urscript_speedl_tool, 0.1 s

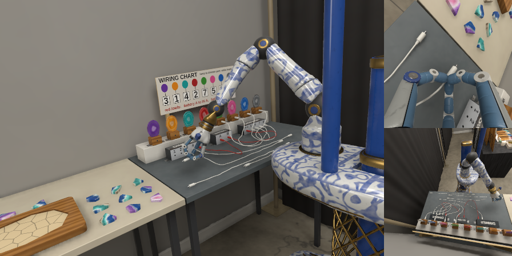R -61 439 1098, -56 82 -14, -62 -30 72, 1, tips 0 -9 132, 5 3 130, -8 7 133. Base. Camera 1347, -3 26 96, 99 11 0

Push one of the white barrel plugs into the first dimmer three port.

speedl(in_tool([-0.088, 0.152, -0.077, -0.61, -0.29, 0.83]), a=5)
rq_move(255)
set_thumb([0.000, 0.010, -0.009])
set_index([-0.011, -0.012, -0.009])
set_middle([0.011, -0.001, -0.018])
set_base([0.000, 0.000, 0.00])
